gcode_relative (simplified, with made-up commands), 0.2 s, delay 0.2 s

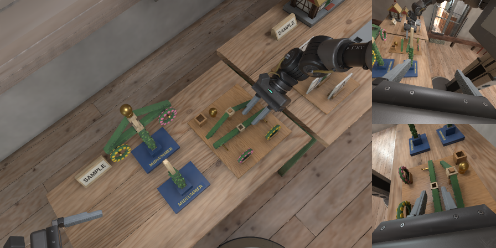R 546 -309 799, -5 76 -65, 100 7 0, 36. L 401 183 1038, -17 -90 -41, -98 15 9, 110. Base. Camera 276 -25 1594, 42 -11 -90, -51 -85 -13

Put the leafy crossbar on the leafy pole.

T1 G91 G1 X-0.5 Y8.2 Z-7.7 A-0.2 B0.1 C0.0 S36.1
